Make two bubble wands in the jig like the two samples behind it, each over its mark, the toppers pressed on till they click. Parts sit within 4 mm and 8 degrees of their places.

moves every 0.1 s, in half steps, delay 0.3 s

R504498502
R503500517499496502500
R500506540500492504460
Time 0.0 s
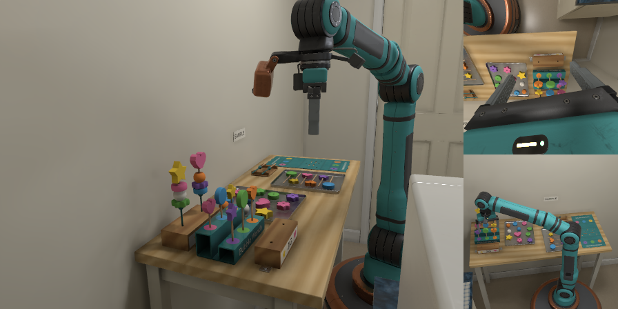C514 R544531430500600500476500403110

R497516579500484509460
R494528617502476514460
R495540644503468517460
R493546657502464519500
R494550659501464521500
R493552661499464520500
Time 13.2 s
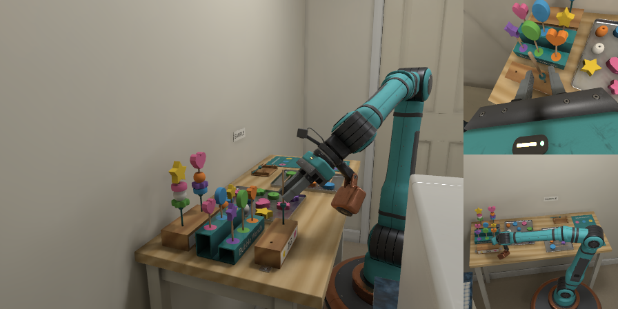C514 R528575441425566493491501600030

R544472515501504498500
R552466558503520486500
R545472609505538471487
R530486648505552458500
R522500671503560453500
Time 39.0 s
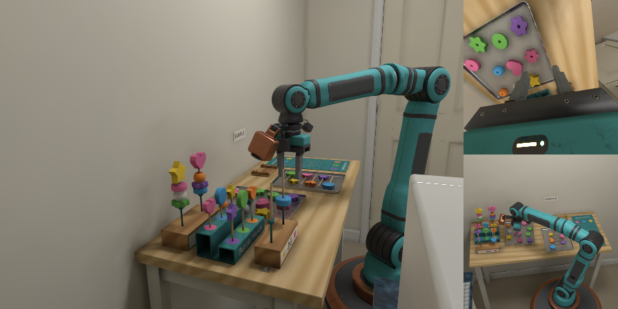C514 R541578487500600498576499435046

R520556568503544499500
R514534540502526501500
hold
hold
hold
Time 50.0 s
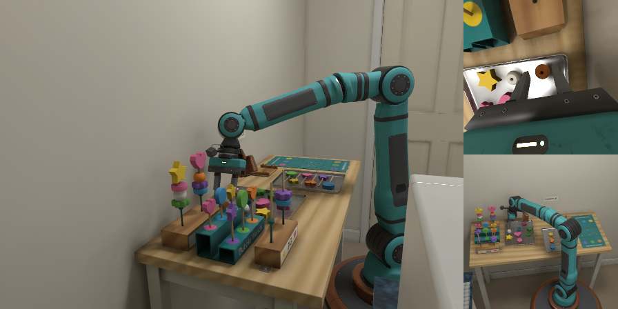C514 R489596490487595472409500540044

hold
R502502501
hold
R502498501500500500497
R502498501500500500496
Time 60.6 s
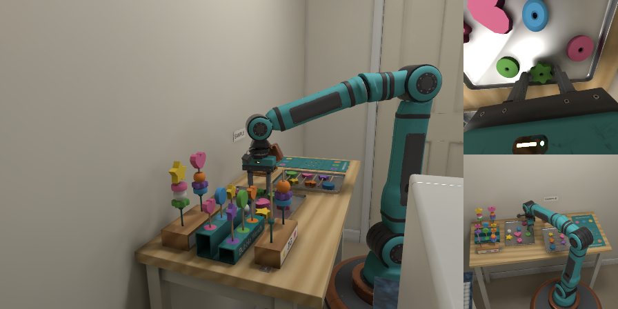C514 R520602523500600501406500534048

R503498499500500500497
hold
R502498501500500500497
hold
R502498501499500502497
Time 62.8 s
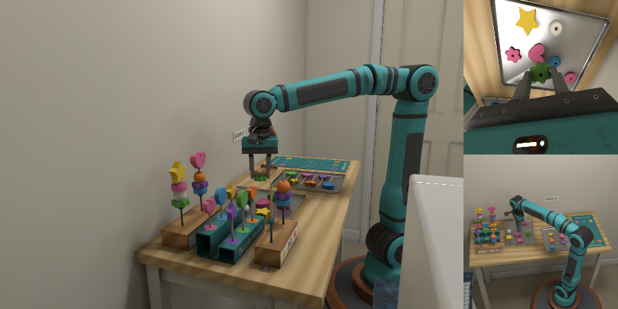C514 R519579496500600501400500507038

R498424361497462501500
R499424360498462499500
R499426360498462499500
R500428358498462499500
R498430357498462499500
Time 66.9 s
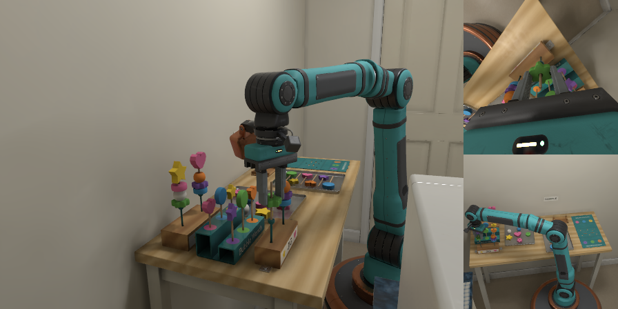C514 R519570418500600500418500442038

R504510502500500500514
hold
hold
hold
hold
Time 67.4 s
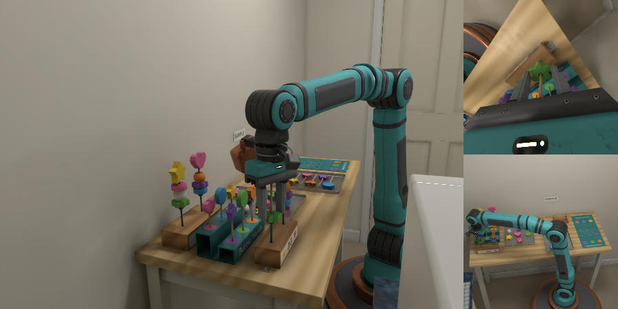C514 R519577418500600500418500442051

hold
R502470501
R501442507501496503497
R497406530507480508500
R490386562514462513497
R480392601518448518500
R474412632519442520500
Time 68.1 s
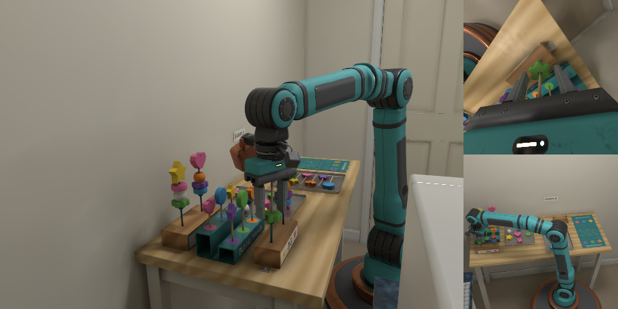C514 R519575418500600500418500442049

R469442656519440525500
R469470665518438527500
R467498669515438529500
R466520666513438528500
R466546657511438532500
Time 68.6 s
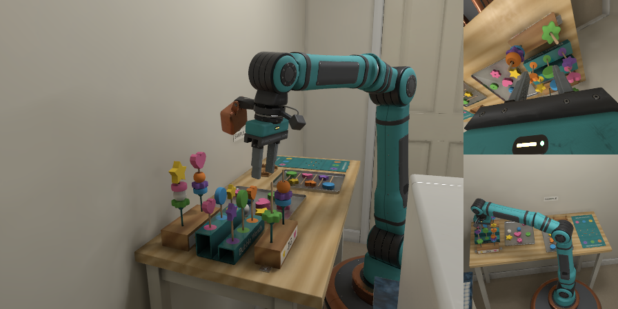C514 R515557436488599508440499420046

R469570647509438531500
R473596629506438534500
R477616611502438532500
R481636584499438533500
R486644560498440532500
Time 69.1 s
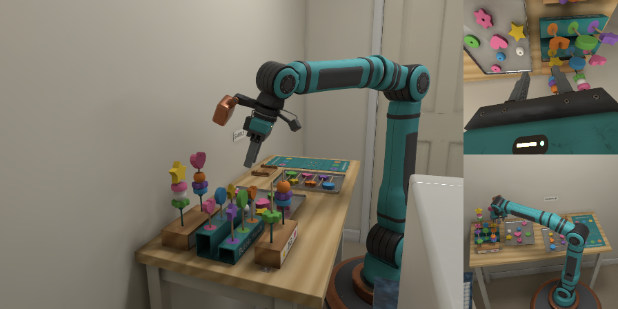C514 R508561467466594507478499402046

R491628536498450528500
R496598518497464521500
R499560506497478512500
hold
R502510501498496504500
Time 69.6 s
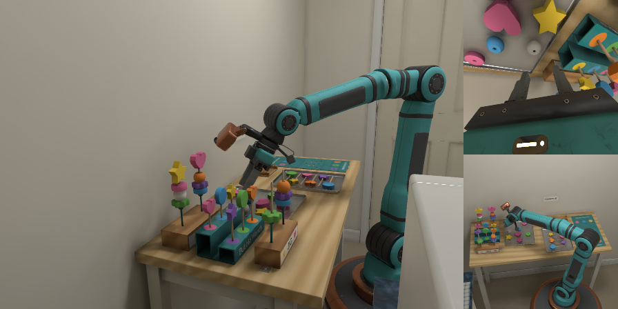C514 R505585483448585490519500402046

hold
hold
hold
hold
hold
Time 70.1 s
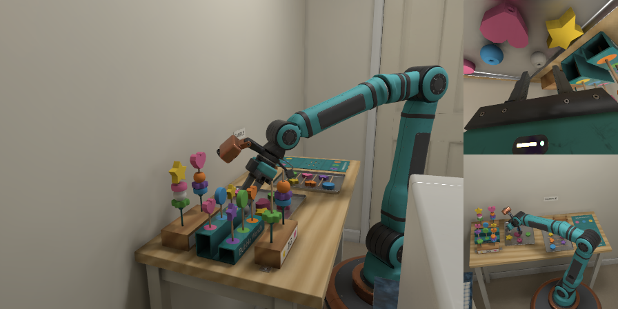C514 R504593484445582484528500404046

R503498499
hold
hold
R503498499
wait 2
R501508498
R500520500
R500532500
R502536501
R502530501
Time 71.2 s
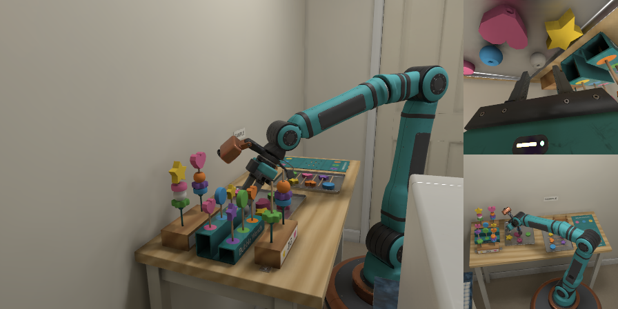C514 R504594483445582484528500404046

R502520501
hold
R502504501
hold
R503498499500500500497
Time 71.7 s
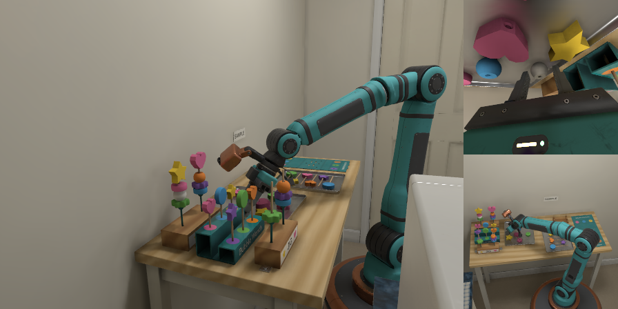C514 R504600483445582484528500404046

hold
hold
R502498501500500500497
hold
R502498501500500500497
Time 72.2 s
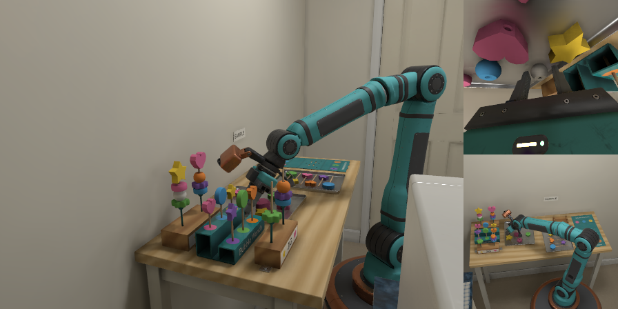C514 R504600483445582484528500404043

hold
R502496501500500500497
hold
R502498501500500500497
hold
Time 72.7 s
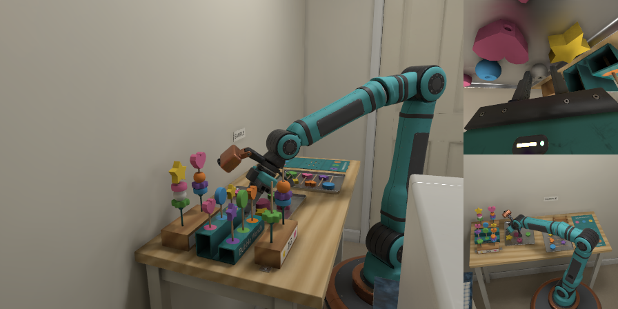C514 R504600483445582484528500404034

R502498501500500500497
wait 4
R503474499500498500500
R504446497500494500500
R504406491500480500500
R507376481500468500500
R511358463500456500500
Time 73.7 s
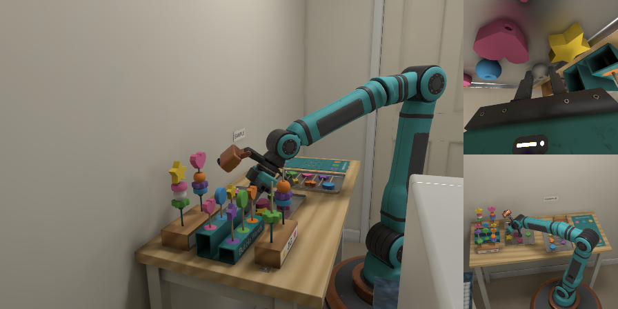C514 R504600483445582484528500404032

R515352447499450502500
R519360425499448502500
R522370408499448502500
R526384391500448500500
R531396377498448499500
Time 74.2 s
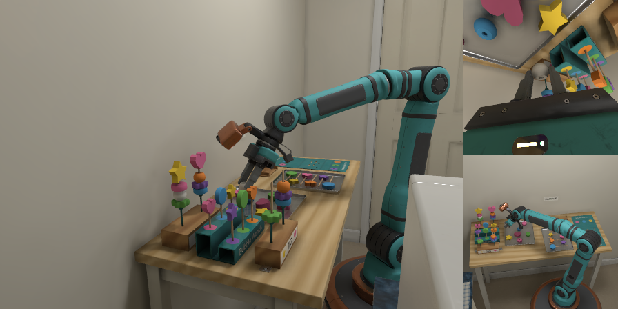C514 R505578479450582474546500411032

R533410367498448499500
R535424359498448499500
R537438351498448499500
R538450347498448499500
R538462345498448499500
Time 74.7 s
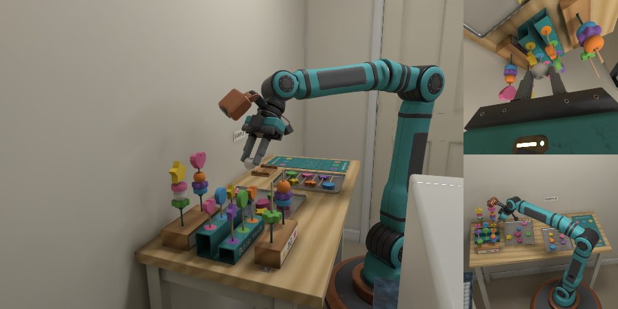C514 R509556459461582458574500432032

R538470349498450499500
R533480372498458499500
R527488404498468499500
R517492442
hold
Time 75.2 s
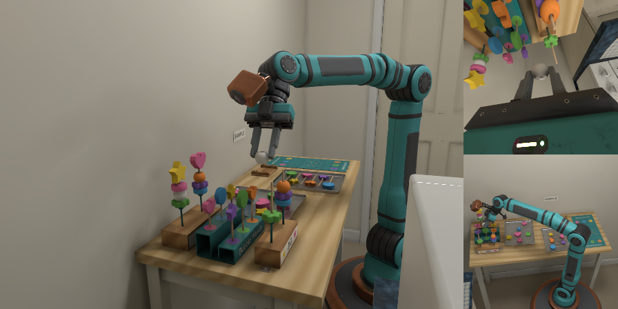C514 R516546430478582448592500461032

hold
hold
hold
R504512500
R505524498
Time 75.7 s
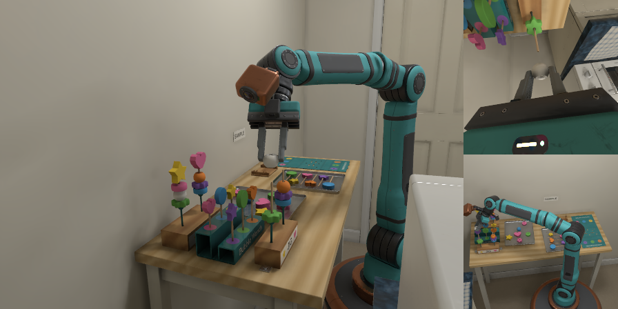C514 R518545417486582445597500475032

R506536496
R506538496
R505532498
R504524500
R504518502
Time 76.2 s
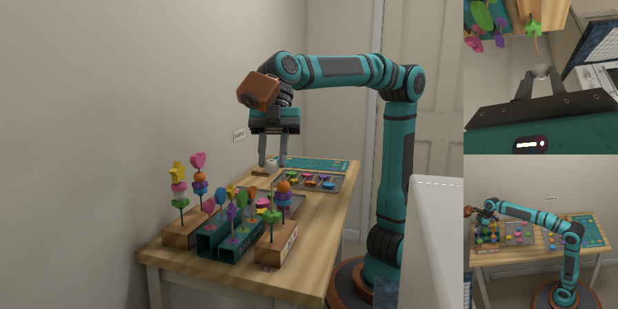C514 R519549416486582445597500475032

R504514502
R504512502
R502518501
R502540501
R499566502
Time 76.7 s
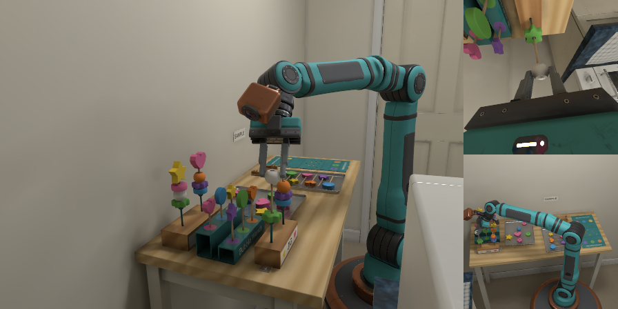C514 R519554416486582445597500475032

R499584502
R501584503
R503566504
R501546503
R502524505
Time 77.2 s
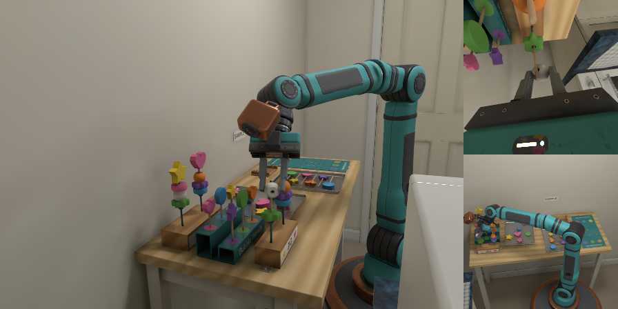C514 R519563416486582444597500475032

R502510505500500500514
hold
hold
R502498501
hold
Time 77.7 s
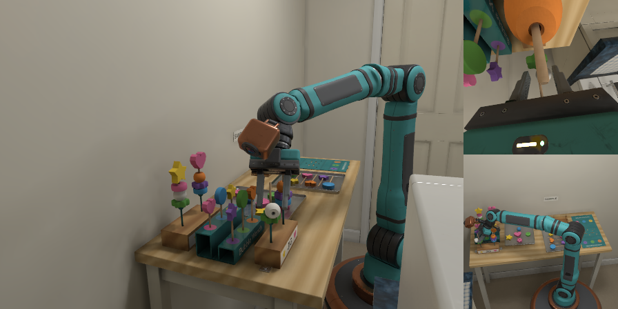C514 R519572416486582444597500475046

hold
R502476501
R504454497504500500500
R505432480520498496500
R506430461537498492500
R507474439553498488500
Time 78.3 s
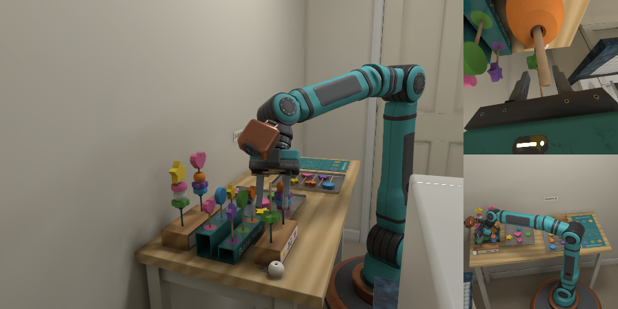C514 R519571416486582444597499475046

R507530430561500485500
R508582437565500485500
R507614453565500485500
R509628473565500485500
R508630488562500486500
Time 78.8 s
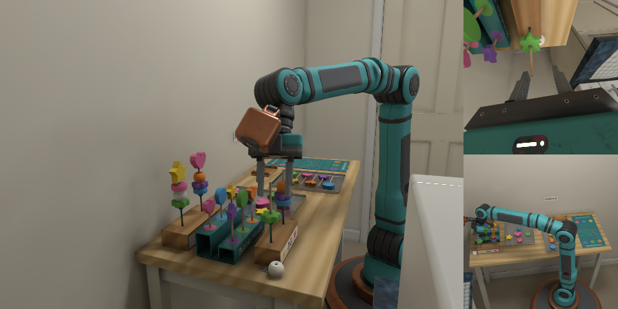C514 R519564409492593464597500476046

R507610499554498489500
R505582503542498491500
R505546504
hold
R503506504
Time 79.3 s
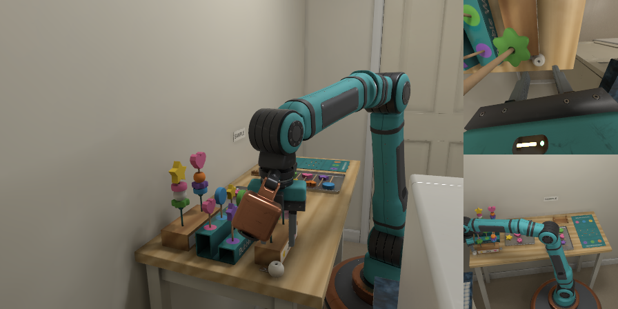C514 R520587402502600506597500476046

hold
R502498501500500500500
hold
R502498501
R500510504500492500500
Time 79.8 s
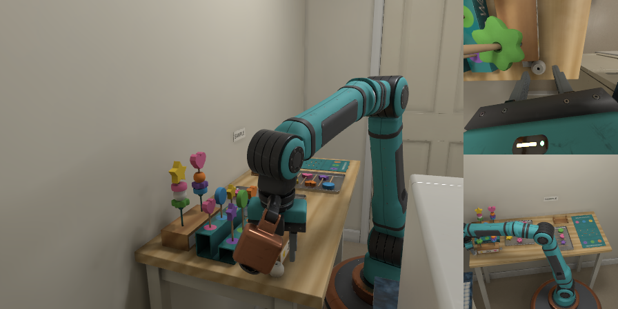C514 R520594403504599517597500476046

R498524508500486500500
R497538510500484500500
R498542508500488500500
R500536504
R502524501
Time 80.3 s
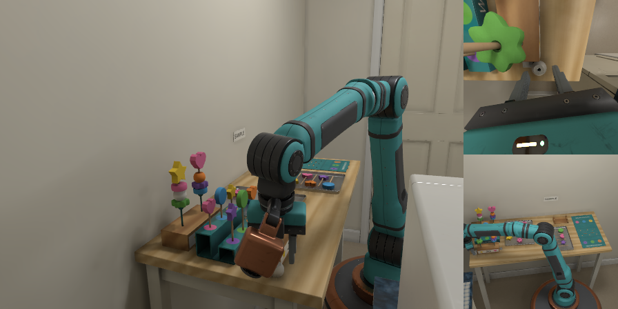C514 R520596403504598517598500480046

R502512501
hold
hold
R502498501500500500497
R504498502500500500496
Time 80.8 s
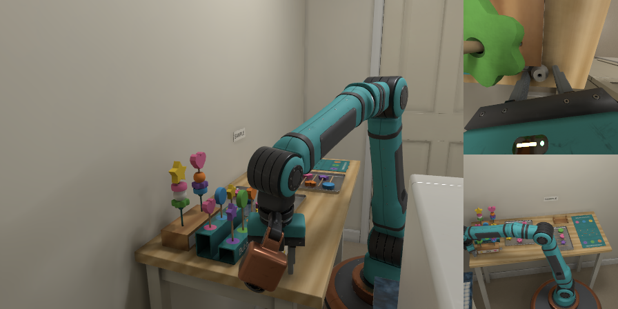C514 R520602404503598517599500484046

hold
R504496502500500500497
R502496501
R502496501500500500497
hold
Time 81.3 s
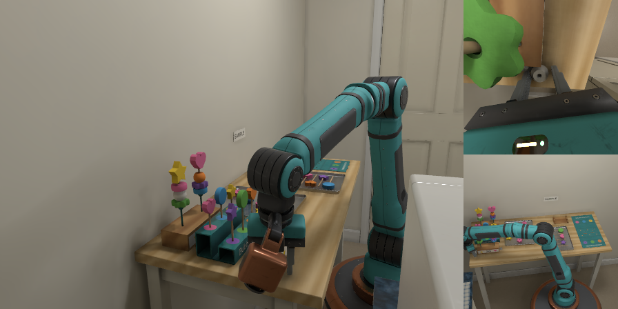C514 R520602404503598517599500484039

R502498501500500500497
hold
R502498501499500502497
hold
hold
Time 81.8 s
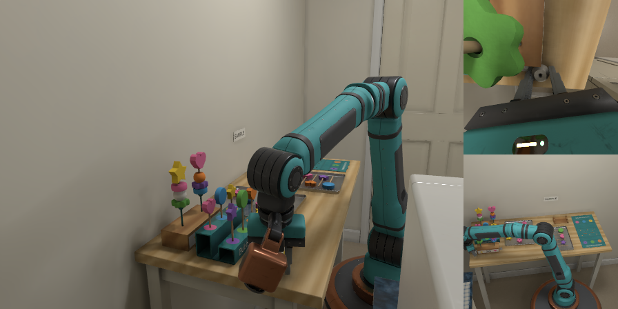C514 R520602404503598517599499484033

hold
hold
R502474501
R502446501496500503500
R501402503492500507500
R501370503487498514500
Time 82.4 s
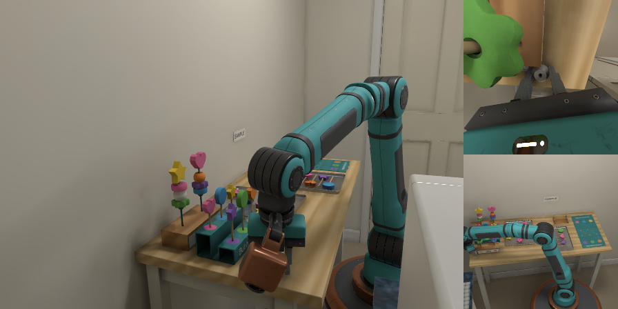C514 R520602404503598517599500484032

R501352507488486512500
R502348510491470509500
R505350518500452504500
R506354525507438499500
R508354533511430496500
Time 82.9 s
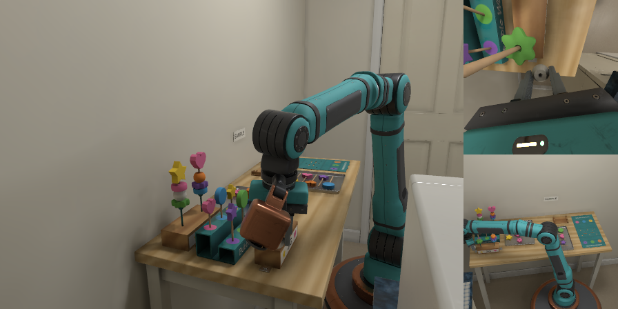C514 R519583404497599511599505487032

R510358538514430494500
R511380537512442493500
R511410532510456494500
R507448521506474496500
hold
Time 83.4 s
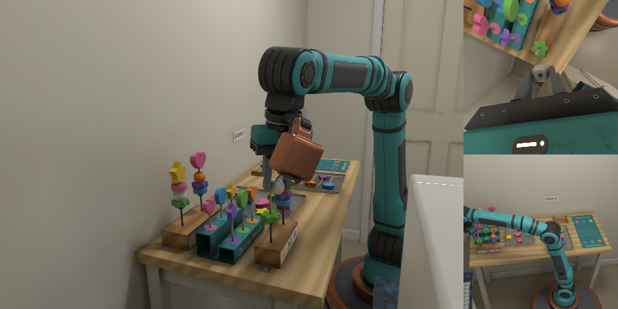C514 R520555409493599513596503528032

hold
hold
R504496502
hold
hold
hold
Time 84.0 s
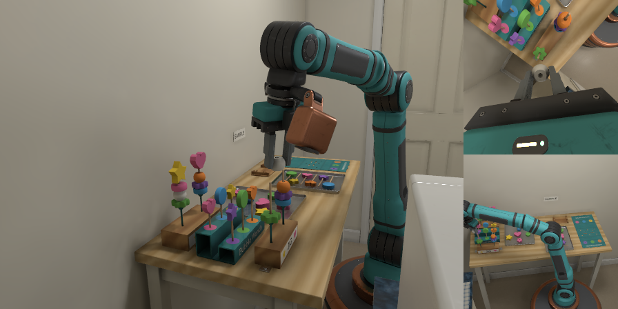C514 R521546412493598516590500543032

R503496504
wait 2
R496510513
R490522522
R485534526
R486538524
R491532518
R497526512
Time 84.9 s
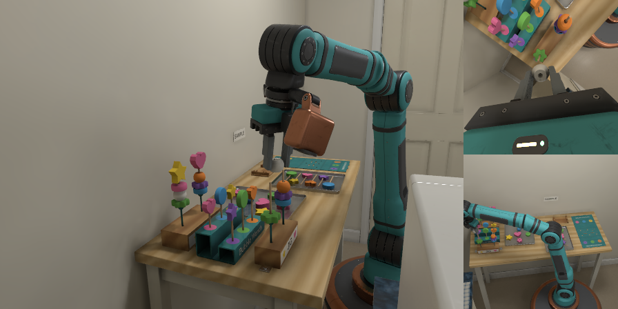C514 R520548414493598516590500543032

R499516506
R503514504
R504512502
R504518502
R504536502
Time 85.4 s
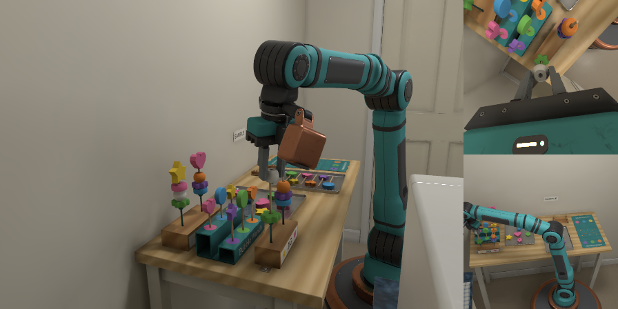C514 R519554417493598516590500543032

R503558504
R502578505
R502582505
R503568504
R503546504
